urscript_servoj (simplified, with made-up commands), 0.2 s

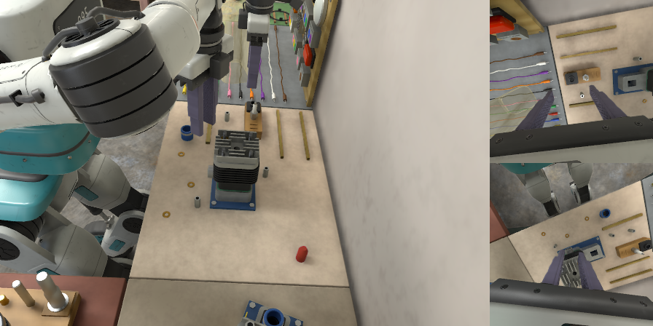R joints 116 23 -98 111 -67 84 -66, 361 -49 179, 1 0 -100, 49 87 0, 32. L joints 123 42 -122 102 -68 77 -129, 460 220 138, 0 0 -100, 0 -100 0, 86. Torso joints 278. Base. Camera 417 -621 644, 4 71 -70, 100 2 8
right: servoj([2.0204, 0.4040, -1.7132, 1.9390, -1.1760, 1.4671, -1.1504])
right: rq_move(191)
left: servoj([2.1420, 0.7286, -2.1373, 1.7808, -1.1916, 1.3419, -2.2542])
left: rq_move(84)
set_torso([0.278])
set_base([0.000, 0.000, 0.0000])

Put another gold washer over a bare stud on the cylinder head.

right: servoj([1.9514, 0.4256, -1.7174, 2.0233, -1.2515, 1.4379, -1.3674])
left: servoj([2.1405, 0.7284, -2.1379, 1.7804, -1.1929, 1.3404, -2.2542])
set_torso([0.279])
set_base([0.000, 0.000, 0.0004])
